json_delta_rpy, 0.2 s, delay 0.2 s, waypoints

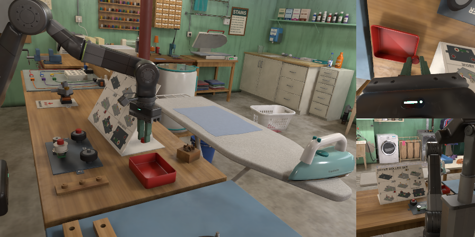R 599 -222 107, 1 0 -100, -33 94 -1, 21. Base. Camera 243 -1029 501, 49 81 -34, 87 -49 9

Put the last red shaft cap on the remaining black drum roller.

{"arm": {"position": {"x": -86.3, "y": 35.9, "z": 15.8}, "rotation": {"roll": 0.3, "pitch": 0.7, "yaw": 0.1}, "grip": 0.00}, "base": {"forward": 0.0, "left": -0.4, "turn_left": 0.0}}
